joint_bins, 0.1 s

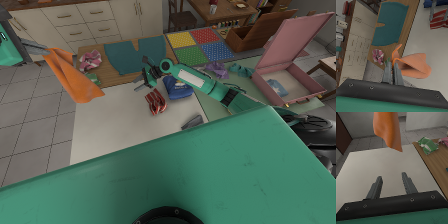R joints 43 29 -51 100 87 -55 -46, 581 22 1006, 8 86 -50, 100 -5 8, 50. L joints 65 58 -37 123 68 -87 -37, 592 274 1258, 66 -24 -71, -74 -9 -66, 4. Torso joints 725. Base. Head -18 62. Camera 117 -18 1497, 44 -14 -88, -30 -95 0

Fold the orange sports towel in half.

128 128 128 128 128 128 128 116 128 128 128 128 128 128 128 0 128 128 128 128 128 128
